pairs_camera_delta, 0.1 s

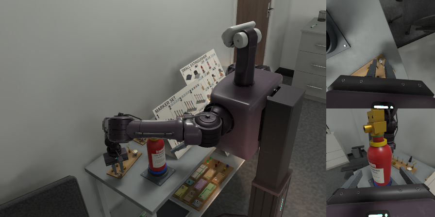R 25 169 1415, -85 52 -6, -36 -49 79, 110. L -223 314 1464, 7 84 54, -93 25 -27, 22. Base. Camera 1084, -7 -84 -54

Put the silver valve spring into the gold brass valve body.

R: position x=+0 y=+0 z=+0 | L: position x=+0 y=+7 z=+5 rotation rx=+0.1 ry=+0.0 rz=+0.0 | base forward=+0 left=+0 turn_left=+0.0
